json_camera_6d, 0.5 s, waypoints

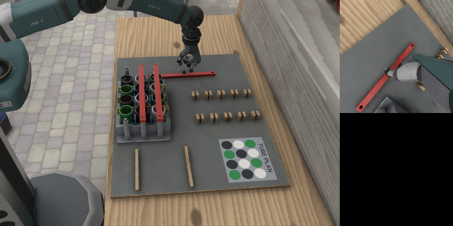R 38 -176 1264, -62 60 51, 78 37 50, 0, tips 47 53 115, 21 42 64, 5 48 120. Base. Camera 843, 2 -70 -71
{"arm": {"position": [0.038, -0.176, 1.264], "rotation": [-0.112, -0.710, 0.695, 0.780, 0.371, 0.504], "gripper": 0.000, "thumb": [0.047, 0.053, 0.115], "index": [0.021, 0.042, 0.064], "middle": [0.005, 0.048, 0.120]}, "base": [0.000, 0.000, 0.000]}

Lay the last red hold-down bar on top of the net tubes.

{"arm": {"position": [0.038, -0.149, 1.292], "rotation": [-0.111, -0.711, 0.695, 0.783, 0.368, 0.502], "gripper": 0.000, "thumb": [0.047, 0.053, 0.115], "index": [0.021, 0.041, 0.064], "middle": [0.005, 0.048, 0.120]}, "base": [0.000, 0.000, 0.000]}
